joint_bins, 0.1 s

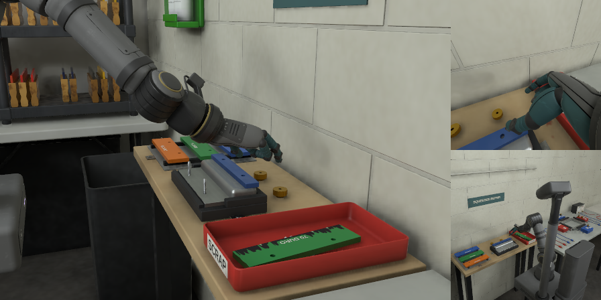R joints -9 24 -36 115 118 29 -60, 577 -116 107, 53 50 -68, 69 -72 1, 42, tips 13 2 105, 12 76 105, 5 37 62. Torso joints 526. Base. Camera 245 -834 342, 34 90 -27, 94 -35 0

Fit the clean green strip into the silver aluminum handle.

124 129 133 126 121 132 130 132 128 128 128 128 128 128 128 128 128 128 128 128 128
